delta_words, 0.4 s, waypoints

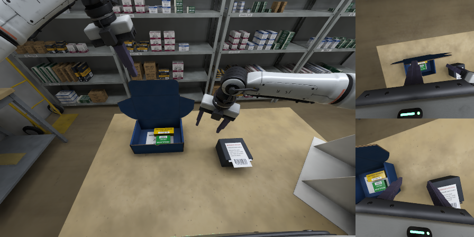R 139 415 356, -6 98 21, 93 13 -34, 86. L -174 209 457, 16 97 19, 99 -17 2, 0. Base. Camera 557, 0 72 70, 100 0 0

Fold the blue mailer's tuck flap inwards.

R right 5 ccw 3 tipright 1 L down 23 near 5 open 1 B499500500
